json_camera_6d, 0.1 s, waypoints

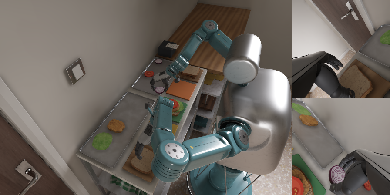R 82 -51 1145, 4 70 71, -96 -17 22, 52, tips 14 13 124, 21 80 125, 4 80 125. L -6 230 855, -2 76 65, 59 -52 63, 73, tips 15 -4 124, 21 -91 126, 4 -93 125. Base. Camera 864, -4 -70 -71
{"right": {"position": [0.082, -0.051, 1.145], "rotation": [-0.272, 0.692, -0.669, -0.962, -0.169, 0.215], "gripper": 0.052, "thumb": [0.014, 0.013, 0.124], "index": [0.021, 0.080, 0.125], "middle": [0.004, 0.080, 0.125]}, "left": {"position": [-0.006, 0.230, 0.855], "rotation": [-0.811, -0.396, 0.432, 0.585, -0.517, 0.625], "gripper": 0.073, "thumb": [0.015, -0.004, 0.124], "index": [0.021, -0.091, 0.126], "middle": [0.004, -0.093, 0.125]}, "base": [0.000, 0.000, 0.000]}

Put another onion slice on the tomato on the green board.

{"right": {"position": [0.138, 0.009, 1.083], "rotation": [-0.272, 0.695, -0.666, -0.961, -0.163, 0.223], "gripper": 0.037, "thumb": [0.014, 0.018, 0.124], "index": [0.021, 0.078, 0.125], "middle": [0.004, 0.079, 0.125]}, "left": {"position": [0.004, 0.234, 0.875], "rotation": [-0.819, -0.389, 0.422, 0.571, -0.480, 0.666], "gripper": 0.070, "thumb": [0.015, -0.004, 0.124], "index": [0.021, -0.089, 0.126], "middle": [0.004, -0.090, 0.125]}, "base": [0.000, 0.000, 0.000]}
